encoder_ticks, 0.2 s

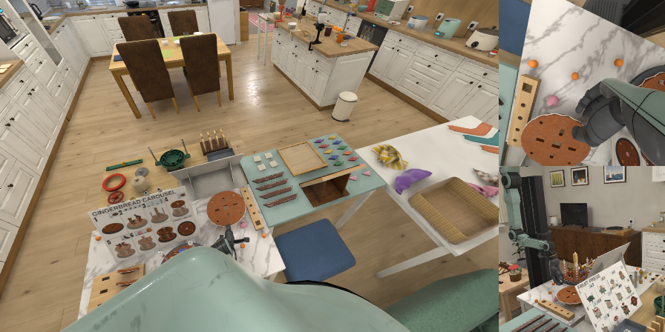R joints -83 -11 97 -11 -59 -151, 210 419 99, 47 78 -42, -26 -33 -91, 28, tips 19 32 148, 31 80 150, 8 79 150, -14 49 80. Torso joints 842. Base. Head 54 50. Camera 75 63 1038, 38 52 -77, 81 -59 0
1109,1918,3152,1925,1376,326,28,19,32,148,31,80,150,8,79,150,-14,49,80,842,0,0,2048,2659,2617

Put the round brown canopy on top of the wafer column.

1113,1924,3130,1921,1386,278,28,19,32,148,31,79,149,8,80,150,-14,49,80,842,0,0,2048,2659,2617
